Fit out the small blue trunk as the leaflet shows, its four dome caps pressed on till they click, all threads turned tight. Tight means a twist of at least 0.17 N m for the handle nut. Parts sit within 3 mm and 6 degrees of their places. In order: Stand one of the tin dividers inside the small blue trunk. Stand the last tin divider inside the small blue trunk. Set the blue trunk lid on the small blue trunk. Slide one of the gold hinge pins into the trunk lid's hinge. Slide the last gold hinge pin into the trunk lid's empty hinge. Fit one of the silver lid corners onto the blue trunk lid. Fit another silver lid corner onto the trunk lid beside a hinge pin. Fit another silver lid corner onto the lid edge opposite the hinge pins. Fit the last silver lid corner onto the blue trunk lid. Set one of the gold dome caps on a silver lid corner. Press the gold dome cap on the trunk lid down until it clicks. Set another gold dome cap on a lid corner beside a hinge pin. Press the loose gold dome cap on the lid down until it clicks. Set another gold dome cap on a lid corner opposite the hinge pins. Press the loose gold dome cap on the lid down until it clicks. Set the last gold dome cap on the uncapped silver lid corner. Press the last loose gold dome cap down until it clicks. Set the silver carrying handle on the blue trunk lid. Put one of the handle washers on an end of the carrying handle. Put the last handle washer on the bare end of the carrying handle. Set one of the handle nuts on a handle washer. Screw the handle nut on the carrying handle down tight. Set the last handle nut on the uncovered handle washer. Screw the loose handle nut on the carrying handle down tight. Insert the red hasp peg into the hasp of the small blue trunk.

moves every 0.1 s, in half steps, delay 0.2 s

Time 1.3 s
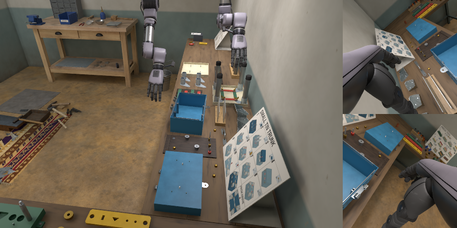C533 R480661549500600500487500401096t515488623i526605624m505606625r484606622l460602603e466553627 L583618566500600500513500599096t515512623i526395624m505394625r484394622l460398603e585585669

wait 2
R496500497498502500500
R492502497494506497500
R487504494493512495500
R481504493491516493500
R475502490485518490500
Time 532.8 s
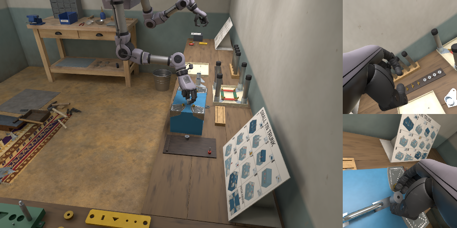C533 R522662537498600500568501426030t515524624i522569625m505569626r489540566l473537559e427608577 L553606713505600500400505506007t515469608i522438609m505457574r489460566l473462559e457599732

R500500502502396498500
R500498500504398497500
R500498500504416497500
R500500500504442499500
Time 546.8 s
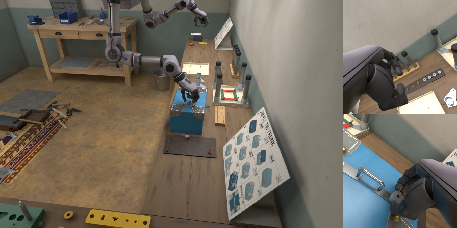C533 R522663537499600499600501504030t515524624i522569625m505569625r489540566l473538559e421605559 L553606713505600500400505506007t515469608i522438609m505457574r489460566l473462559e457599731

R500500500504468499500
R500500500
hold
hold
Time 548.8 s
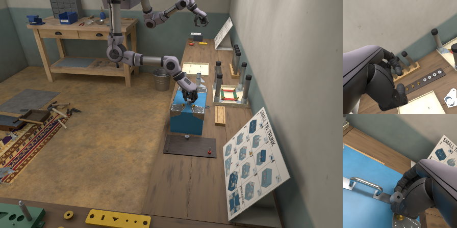C533 R522663537499600501583501445017t514528624i522560625m505558625r489540564l473538558e424608574 L553606713505600500400505506007t515469608i522438609m505457574r489460566l473462559e457599731

R502500500498606500500l500500498
R502500500498604502500r500500497l500500498
R502500502498606502500l500500498
R502500502498604502500i499491497r500501497l500501498
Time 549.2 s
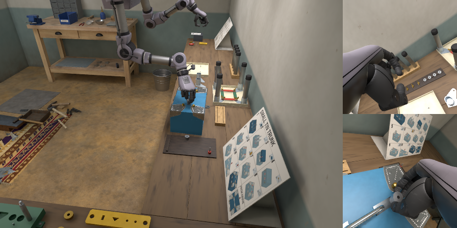C533 R522663537500600501520501402016t514527624i522560625m505557625r489540560l473538555e438608584 L553606713505600500400505506007t515469608i522438609m505457574r489460566l473462559e457599731

R502500502498604502500
R502500502498606502500r500501498l500501498
R502500500500606502500
R502500500500604500500
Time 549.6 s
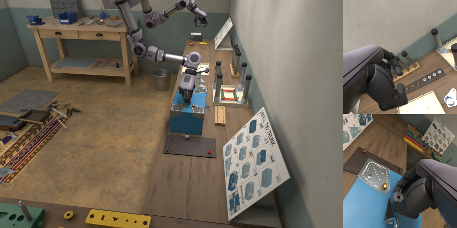C533 R521663537500600500446500416016t514528624i522560625m505558625r488541557l473539553e458603583 L553606713505600500400505506007t515469608i522438609m505457574r489460566l473462559e457599731

R502500500500584502500r500501499l500501499
R504498499502562502500
R504498499502532500500
R504500499500510500500
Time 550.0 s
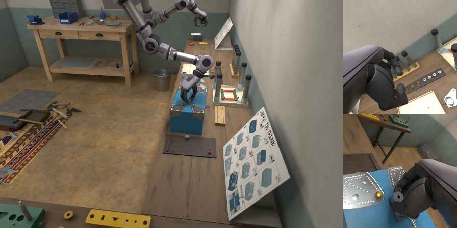C533 R521663537499600500407499464016t514528624i522560625m505558625r488542556l472539551e472596576 L553606713505600500400505506007t515469608i522438609m505457574r489460566l473462559e457599731

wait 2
R504498497t503512497i499493498m500493497r500501500
Rt501504499i500498499m500497499r500501500
R504498497t500499500i500501500m500501500r500499500
Rr500499500
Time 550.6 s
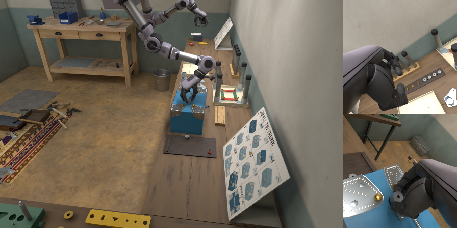C533 R521663537499600500405499468019t514527624i522562626m505560626r488542556l472540551e473596575 L553606713505600500400505506007t515469608i522438609m505457574r489460566l473462559e457599731

Rt500499500
R502498498502498500500t500499500i500501500m500500499
R502498498502480500500t500497500i500503500m500502500
R502498500500456500500t500495500i501508499m500507499r500499503l500499502
R502500502500428498500t501496500i501506500m500509499r500499505l500499504
R502502500500408498500t501499500m500508499r500500506l501498505
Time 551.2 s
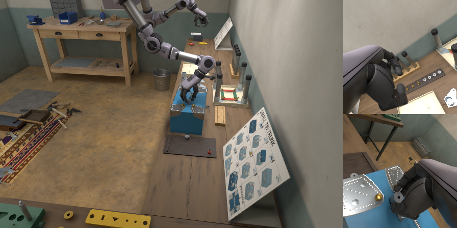C533 R522662537499600501409500458024t514525624i522564626m505563626r488542556l472540551e470597577 L553606713505600500400505506007t515469608i522438609m505457574r489460566l473462559e457599731

R500502500500398500500t501502500m500503500r500499506l500499505
R500500502500398500500m500499501r500499505l500499504
R500500502500396498500
R500502500500396498500m500499500
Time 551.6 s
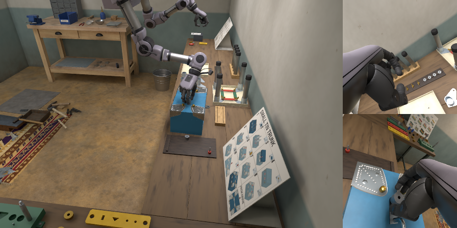C533 R522662537499600501457501410032t515523624i522569626m505571625r489541563l473538557e453605584 L553606713505600500400505506007t515469608i522438609m505457574r489460566l473462559e457599731

R500502500500398498500r500500501
R500500500500396498500
R498500502500396498500
R500500502502398498500
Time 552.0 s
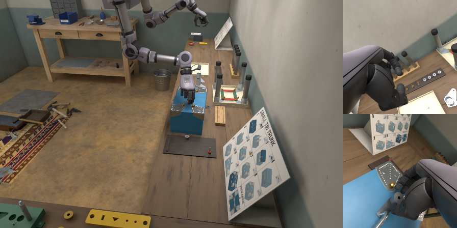C533 R522663537499600500533501405030t515524624i522569626m505569625r489540566l473537559e434608583 L553606713505600500400505506007t515469608i522438609m505457574r489460566l473462559e457599732

R500500500502398498500
R500498500502396498500
R500498500502396498500
R500500502504398497500
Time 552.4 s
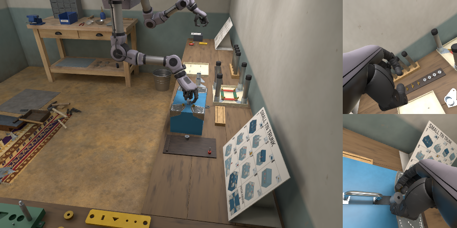C533 R522663537499600499589501455030t515524624i522569626m505569625r489540566l473537559e423607570 L553606713505600500400505506007t515469608i522438609m505457574r489460566l473462559e457599732

R500500502504416499500
R500500500504442499500
R500502502504468499500
hold
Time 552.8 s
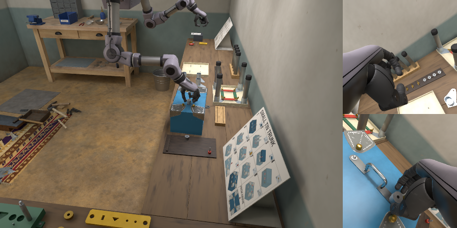C533 R522663538500600499598501520030t515524624i522569626m505569625r489540566l473537559e423603554 L553606713505600500400505506007t515469608i522438609m505457574r489460566l473462559e457599731

R500500500
hold
Ri500497499m500498500
R498500500t500504500i499494499m500495500
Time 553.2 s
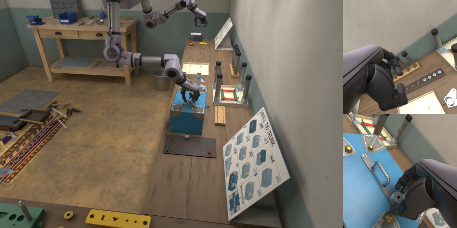C533 R522663538500600500596500529030t515524624i522569626m505569625r489540566l473537559e423602552 L553606713505600500400505506007t515469608i522438609m505457574r489460566l473462559e457599731

hold
Ri500496500m500495500
Rt500499500i500497500m500495500
Ri500497500m500495500
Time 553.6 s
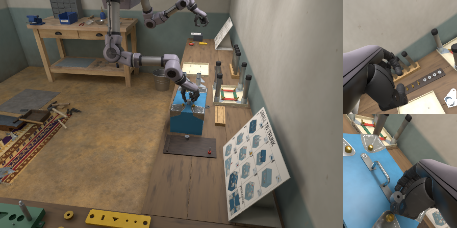C533 R522663538500600500596500529023t515527624i522564625m505565625r489540566l473537559e423602552 L553606713505600500400505506007t515469608i522438609m505457574r489460566l473462559e457599731

Ri500496500m500495500
Ri500501500m500495500
R498502498500504500500t501504500i500499500m500498499
R498502498500522500500t501511498i500496499m500496497r500500497l500501498
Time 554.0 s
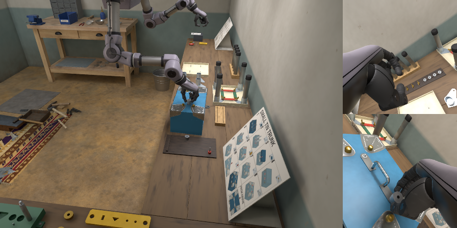C533 R522663538500600500596500529020t515525624i522561625m505559626r489540566l473537559e423602552 L553606713505600500400505506007t515469608i522438609m505457574r489460566l473462559e457599731

R498502500500544500500t501512497i500495498l500500497
R500502502500570502500t501511497i500494498m500495497r500500497
R500500500500592502500t502512497i500494498m500494497r500500497l500500498
R500500502498602500500t502513497i499493498m500493497r500500497l500500498
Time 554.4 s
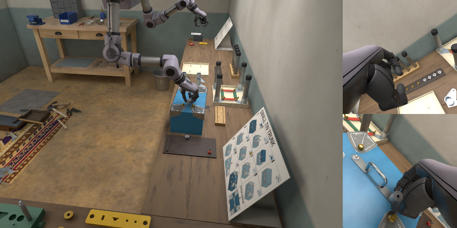C533 R522663537499600501600501498017t514529624i522562625m505559625r489540563l473537556e421605559 L553606713505600500400505506007t515469608i522438609m505457574r489460566l473462559e457599731

R500500502498604500500t502514496i499492498r500500497l500500498
R502500502498604500500r500501497l500501498
R502500502498604500500l500501498
R502500502498604500500r500501497l500501498
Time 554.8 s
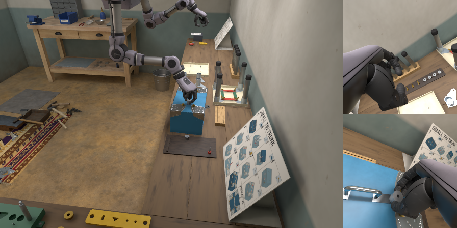C533 R522663537500600502570501429016t514529624i522561625m505559625r489540559l473538554e427608577 L553606713505600500400505506007t515469608i522438609m505457574r489460566l473462559e457599731

R504500499498604502500
R504500499498604502500
R504500499498606502500t504515496r500501499l500501499
R504500499498606502500
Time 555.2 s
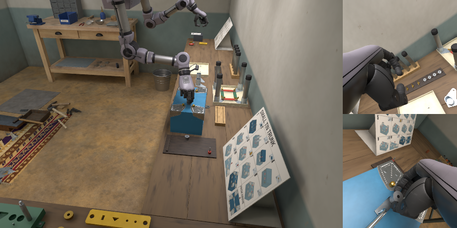C533 R522663537500600501501501400016t513528624i522560625m505559624r488541557l473539552e443607585 L553606713505600500400505506007t515469608i522438609m505457574r489460566l473462559e457599731

R504500499500604502500
R504498499500604502500
R504498497500600502500
R504498497500584502500
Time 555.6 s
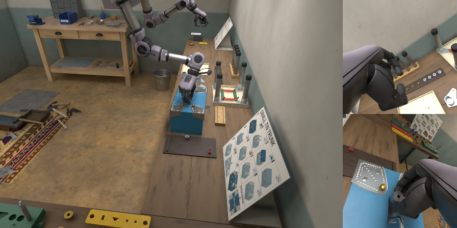C533 R521663537500600501430501429016t514529624i522561625m505559625r488542556l472540551e463601581 L553606713505600500400505506007t515469608i522438609m505457574r489460566l473462559e457599731

R504498497500560502500
R504498497500532500500
hold
R503498495500502500500
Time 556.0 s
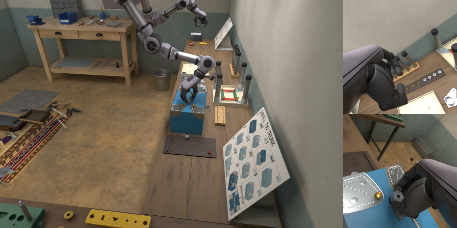C533 R521663538500600501406500467016t514529624i522561625m505559625r488542556l472540551e473596575 L553606713505600500400505506007t515469608i522438609m505457574r489460566l473462559e457599731

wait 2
Rt503510497i499494497m500495498
Rt501504499i500498499m500498499
Rt500499500i500501500m500501500
hold
Rt500499500m500501500
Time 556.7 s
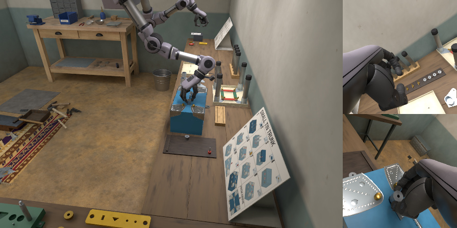C533 R521663538500600501405500468018t514528624i522563625m505560625r488542556l472540551e473596575 L553606713505600500400505506007t515469608i522438609m505457574r489460566l473462559e457599731

Rt500499500i500501500
Rt500497500i500503500m500502499
Rt501496500i500504500m500503499
Rm500503499
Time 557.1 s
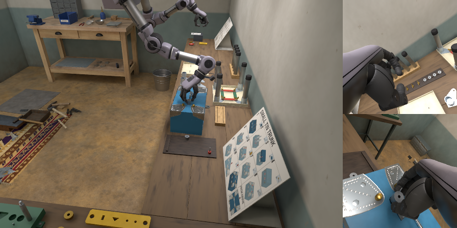C533 R522663537500600501405500468022t514526624i522564625m505563625r488542556l472540551e473595575 L553606713505600500400505506007t515469608i522438609m505457574r489460566l473462559e457599731

Rt500499500m500502500
Rt500502500i500502500m500503500r500499503l500499503
R500498500m500503501r500498506l500499504
Rr500498506l500498505
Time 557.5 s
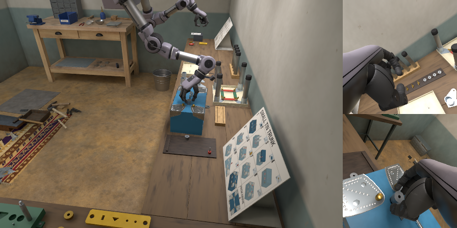C533 R522663537500600501405500468028t514524624i522567625m505566624r488542557l472539552e474595575 L553606713505600500400505506007t515469608i522438609m505457574r489460566l473462559e457599731

Rr500499506l500499505
R498500500500496500500m500501500r500500504
R500500500500478500500t500499501r500500503
R500500502500456500500l500500501
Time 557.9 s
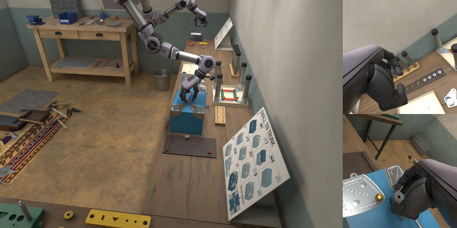C533 R522663537500600501406500467028t515525624i522569625m505568625r489540564l473538558e473596575 L553606713505600500400505506007t515469608i522438609m505457574r489460566l473462559e457599731

R500500502500430500500
R500502500500408498500
R500502500500398498500
R500500500500396498500
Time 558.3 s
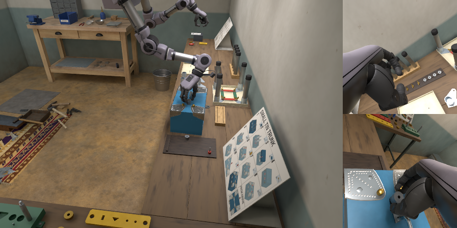C533 R522663537500600501433501426030t515524625i522569625m505569625r489540566l473538559e463601581 L553606713505600500400505506007t515469608i522438609m505457574r489460566l473462559e457599731

R500500502500396498500
R500500502498398498500
R500500500498398498500
R500500500500398498500
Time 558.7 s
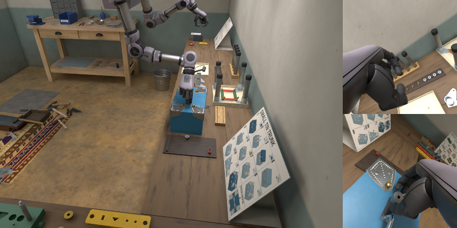C533 R522663537499600501505501400030t515524625i522569625m505569625r489540566l473538559e443607585 L553606713505600500400505506007t515469608i522438609m505457574r489460566l473462559e457599731

R500500500502394498500
R500500500502394498500
R500498500501396496500
R500498500501398496500
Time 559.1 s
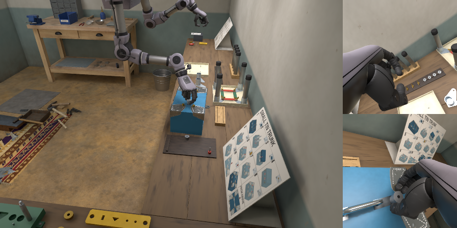C533 R522663537498600500574501432030t515524625i522569625m505569625r489540566l473538559e427608577 L553606713505600500400505506007t515469608i522438609m505457574r489460566l473462559e457599732

R500498500502396498500
R500498500502400498500
R502500500504418497500
R502500500504442499500
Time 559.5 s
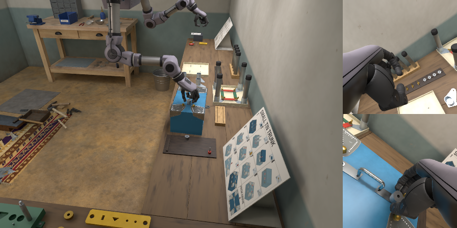C533 R522663538500600499600501503030t515524625i522569625m505569625r489540566l473538559e421605559 L553606713505600500400505506007t515469608i522438609m505457574r489460566l473462559e457599731

R502500502504468499500
R500500500
R498502500502498500500
R500500500
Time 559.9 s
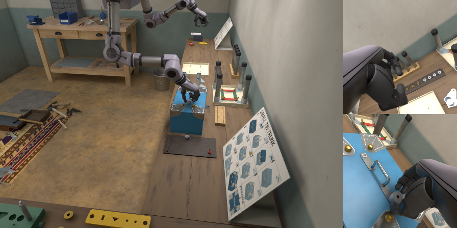C533 R522663538500600500596500530030t515524625i522569625m505569625r489540566l473538559e423602552 L553606713505600500400505506007t515469608i522438609m505457574r489460566l473462559e457599731

hold
Rt500503500i500498500m500498500
Rt500507500i500495500m500495500
hold
Rt500501499i500495500m500495500
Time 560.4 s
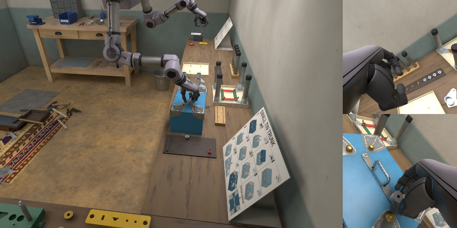C533 R522663538500600500595500530025t515527625i522567625m505567625r489540566l473538559e423602551 L553606713505600500400505506007t515469608i522438609m505457574r489460566l473462559e457599731

Ri500495500m500495500
Ri500495500m500495500
Ri500500499m500495500
Rt501501500i500501500m500495500
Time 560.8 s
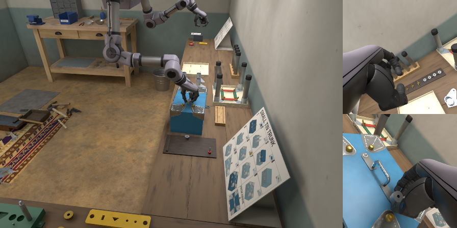C533 R522663538501600500595499530020t514526624i522562626m505561625r489540566l473538559e423602551 L553606713505600500400505506007t515469608i522438609m505457574r489460566l473462559e457599731

Rt501505499i500496499m500499499
Rt501511497i499492498m500496497r500500498l500500498
Ri499493498r500500497
Rt501511497l500500497
Rt502511498i499493498m500495498r500500497
Rt502512498r500500497l500500498
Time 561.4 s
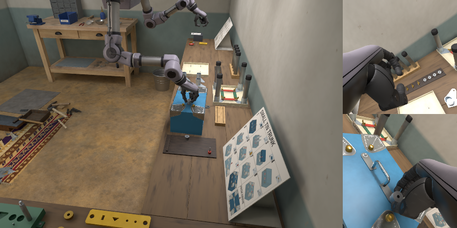C533 R522663538500600500595499530017t514528624i522561625m505559625r489540563l473538557e423602551 L553606713505600500400505506007t515469608i522438609m505457574r489460566l473462559e457599731

Rt502512497l500500498
Ri499492498m500494498r500501497l500500498
R500500500500504502500t502512497l500501498
R500500500500522500500r500501497l500501498
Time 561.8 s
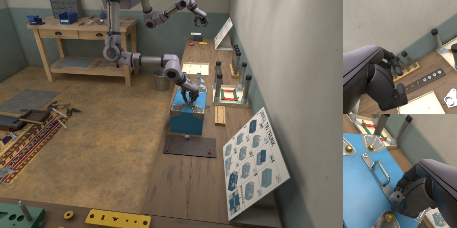C533 R522663538500600500595499530017t514528624i522561626m505559625r489540560l473538554e423602551 L553606713505600500400505506007t515469608i522438609m505457574r489460566l473462559e457599731

R500500500500546500500m500494497l500501498
R498502500498572500500t501513496r500501498l500501498
R500502500498594502500t502515496i499491497m500494497
R500502500498600500500t502517495i499490496m500494497r500501499l500501499
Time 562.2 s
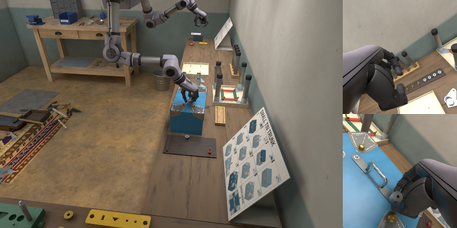C533 R522663537500600500600500497017t515528624i522561626m505558625r488542557l473539552e421605560 L553606713505600500400505506007t515469608i522438609m505457574r489460566l473462559e457599731

R500502500498604500500m500493497
R500500502498604500500i499491497r500501500
R500500502498606500500
R502500502498606500500
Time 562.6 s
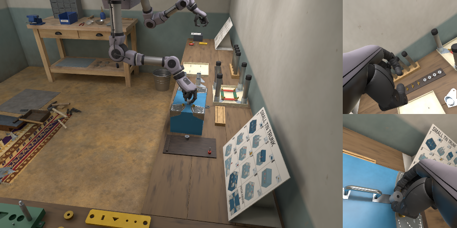C533 R522663537500600501571501429016t514528624i522560625m505559625r488543556l472540551e427608578 L553606713505600500400505506007t515469608i522438609m505457574r489460566l473462559e457599731

R502500500498604502500
R502500500498602502500
R502500500498604502500
R502500500498606502500
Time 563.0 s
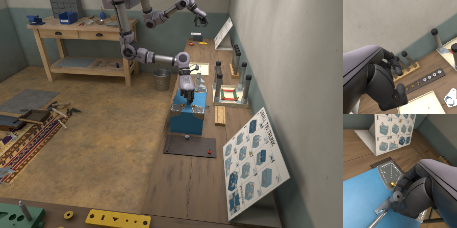C533 R522663537500600501501501400016t513528624i522560625m505559625r488543556l472540551e443607585 L553606713505600500400505506007t515469608i522438609m505457574r489460566l473462559e457599731

R502500500498606502500
R504500499500604502500
R504500499500602502500
R502500500500582502500
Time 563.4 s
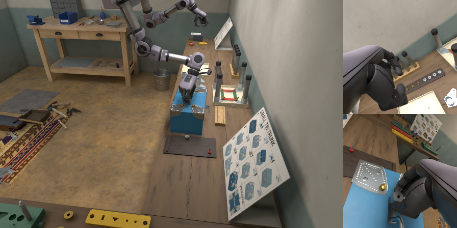C533 R521663537500600500430500429016t513529624i522560625m505559625r488543556l472540551e464601581 L553606713505600500400505506007t515469608i522438609m505457574r489460566l473462559e457599731

R502498498500560500500t505516496
R502498498500534500500
hold
hold
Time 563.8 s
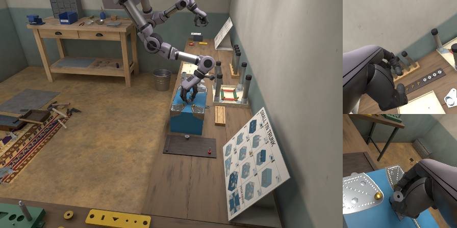C533 R521663538499600500405499468016t514529624i522561625m505559625r488543556l472540551e473596576 L553606713505600500400505506007t515469608i522438609m505457574r489460566l473462559e457599731

Rt503512497i499492498m500495498
Rt501504499i500497499m500498499
Rt500499500i500501500m500501500
hold
Rt500499500i500501500m500501500
hold
Rt500497500i500503500m500502500
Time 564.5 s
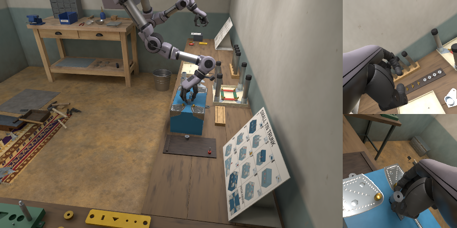C533 R521663537499600500405499468020t514527624i522563626m505561625r488543556l472540551e474595575 L553606713505600500400505506007t515469608i522438609m505457574r489460566l473462559e457599731

Rt501495500i501507500m500508500r500499503l500499502
Rt501496500i501506500m500509499r500499505l501498505
Rt501499500m500506499r500499505l501498506
Rt501502500m500501500r500499505l500499505
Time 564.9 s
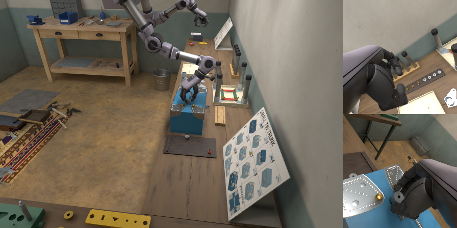C533 R522663537499600500405499468029t514523624i522567626m505566626r488542558l472539552e474595575 L553606713505600500400505506007t515469608i522438609m505457574r489460566l473462559e457599731

R500498500r500499504l500500504
Rr500498504
hold
R500500500500496500500
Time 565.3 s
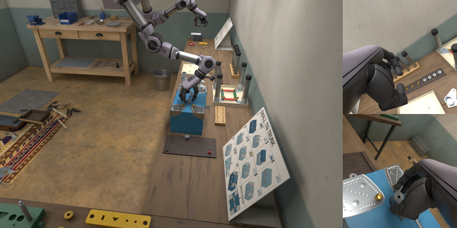C533 R522663537499600500405499468030t515524624i522569626m505569625r489541564l473538559e474595575 L553606713505600500400505506007t515469608i522438609m505457574r489460566l473462559e457599731

R500500500500478500500
R500500500500456500500
R500502502500428500500
R500502502500406500500
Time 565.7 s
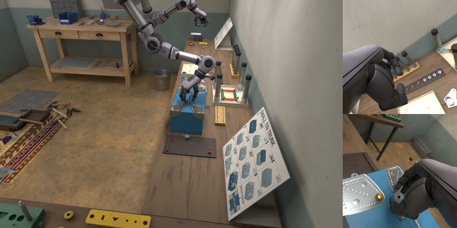C533 R522663537499600500409499458030t515524624i522569626m505569625r489540566l473538559e471597577 L553606713505600500400505506007t515469608i522438609m505457574r489460566l473462559e457599731

R500500502500398500500
R500500500500396498500
R500500500500396498500
R500500500500398498500
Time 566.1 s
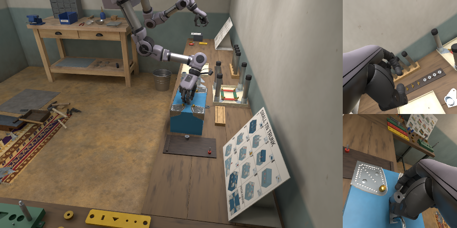C533 R522663537499600500457500410030t515524624i522569626m505569625r489540566l473538559e453605584 L553606713505600500400505506007t515469608i522438609m505457574r489460566l473462559e457599731

R500500500500396498500
R500500500500396498500
R500500502502396498500
R500498500502396498500
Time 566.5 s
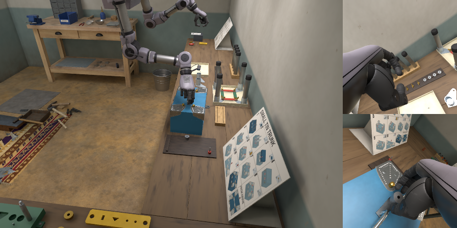C533 R522663537499600500533500405030t515524624i522569626m505569625r489540566l473538559e434608583 L553606713505600500400505506007t515469608i522438609m505457574r489460566l473462559e457599732

R500498500502394498500
R500500500502396498500
R502498500502396498500
R500498500504400497500
